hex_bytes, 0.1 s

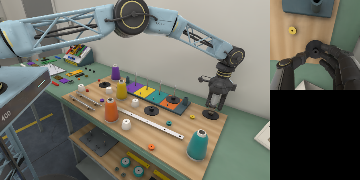R 413 467 651, 0 100 0, 57 0 82, 34, tips 0 -30 176, 30 27 178, 0 27 178, -30 27 178. Base. Camera 526, 1 49 87, 100 -2 0

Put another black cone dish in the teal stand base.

7FF805803800800800C8080080E8018008008008007F3800800800800800800800
